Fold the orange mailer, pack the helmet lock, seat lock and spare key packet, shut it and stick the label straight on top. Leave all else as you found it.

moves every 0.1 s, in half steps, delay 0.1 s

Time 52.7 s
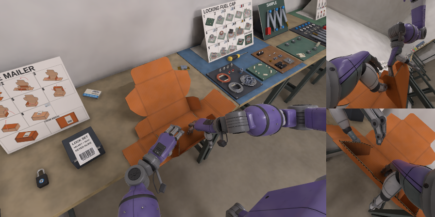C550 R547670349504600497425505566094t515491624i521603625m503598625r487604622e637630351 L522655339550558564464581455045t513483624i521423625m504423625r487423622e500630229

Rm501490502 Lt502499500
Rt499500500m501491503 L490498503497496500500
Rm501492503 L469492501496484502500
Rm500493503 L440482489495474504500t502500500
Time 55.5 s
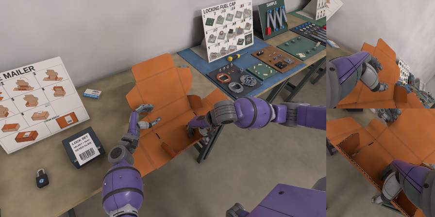C550 R544670351517597484428524566059t515505624i521578625m504581624r487584621e628628354 L497643362581517557553521418043t515482624i521424625m504424625r487423622e491622248

R494514511496500495500t501513500i500494500m500498501r500491500
R497514508495500494500t501520499i500492499m500498500
R499512504t501515500i500495500m500500501
R499510504496502495500i500494499m500497501r500496500
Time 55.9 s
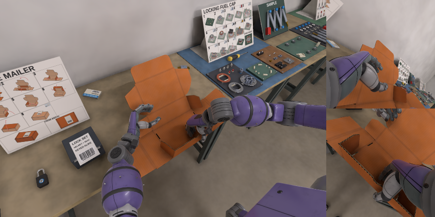C550 R543670352520596482429527565040t515517624i521569624m504575623r487575621e626628354 L496643362581517557553521418043t515482624i521424625m504424625r487423622e491622248

R498512506t500503500i500498500m500497501r500494500
R495512506495502496500t500501500i500502501m500499501r500498500
R496510505495500496500t500498500i500509501m500504501r500504500
Rt500497501i500511501m500506502r500507500
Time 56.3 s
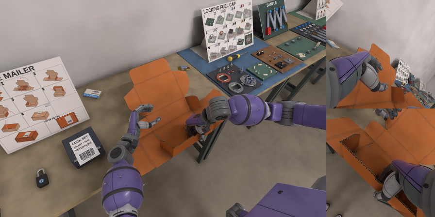C550 R542670353521596480430529565035t515519624i521566624m504572624r487571621e624628354 L496643362581517557553521418043t515482624i521424625m504424625r487423622e491622248

Ri500512501r500506500
Ri500513502m500507503
Rt499500500i500514502m500508503
Rt499502500i500515502
Ri501516502m500509503
Ri501517502m500510503
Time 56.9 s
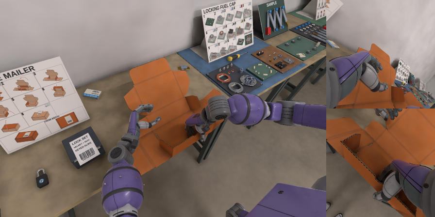C550 R543670353522595480430530565041t515515625i521570624m504573624r487578621e624628354 L496643362581517557553521418043t515482624i521424625m504424625r487423622e491622248

Ri501518501
R500516503498502496500t500501500i501518501m499510502r500499500
Ri501519501m499510502
Ri501519501m499511502
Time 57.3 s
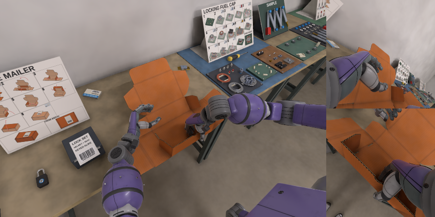C550 R542669353522595479430530565042t515516625i521572625m504575625r487578621e623627354 L497643362581517557553521418043t515482624i521424625m504424625r487423622e491622248

Ri501520501 L492502501493500502500t500501500m500499500
Ri501521500m499511502 L471504492474502508500
Ri501522500m499512502 L448504482455502513500
Ri501523500 L440506479452500513500
